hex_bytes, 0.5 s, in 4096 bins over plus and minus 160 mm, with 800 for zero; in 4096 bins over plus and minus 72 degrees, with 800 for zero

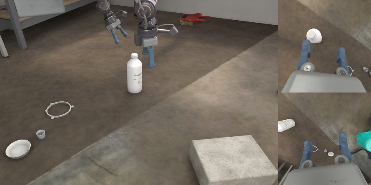R 37 350 709, 7 99 11, 23 9 -97, 72. L -91 442 1128, 50 85 -16, -46 11 -88, 72. Base. Camera 810, 1 58 82, 100 -1 0

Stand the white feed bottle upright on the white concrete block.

800800800800800800000665644A618B199664B000800800800
